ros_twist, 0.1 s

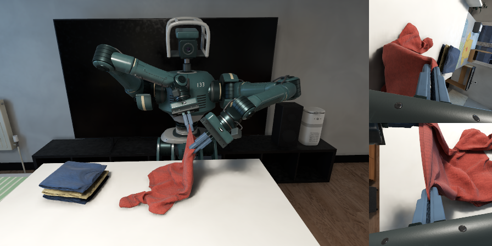R 358 -1 1051, 59 20 -78, 6 -98 -21, 3. L 520 1 1047, 13 -78 -61, -6 -62 78, 4. Base. Camera 1196 -48 1373, -94 3 -33, 3 100 -1

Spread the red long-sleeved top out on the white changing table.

right_twist: {linear: {x: 0.001, y: -0.034, z: 0.038}, angular: {x: -0.04, y: 0.08, z: 0.01}}
right_gripper: {position: 0.000}
left_twist: {linear: {x: 0.002, y: -0.031, z: 0.050}, angular: {x: 0.00, y: 0.00, z: 0.00}}
left_gripper: {position: 0.000}
cmd_vel: {linear: {x: 0.000, y: 0.000}, angular: {z: 0.00}}
